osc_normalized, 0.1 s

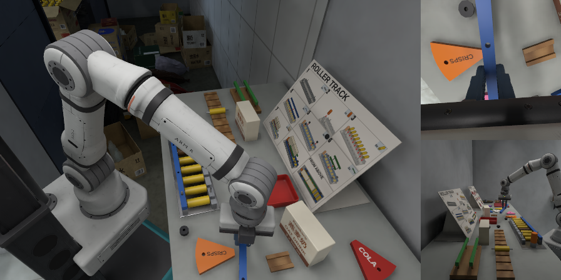R 117 -492 92, 0 0 -100, 48 -88 0, 15. Base. Camera -152 -588 683, 60 41 -69, 56 -83 -1

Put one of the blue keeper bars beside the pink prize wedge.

[-0.085, -0.103, -0.037, -0.011, -0.006, -0.030, 1.00, 0.000, 0.000, 0.000]
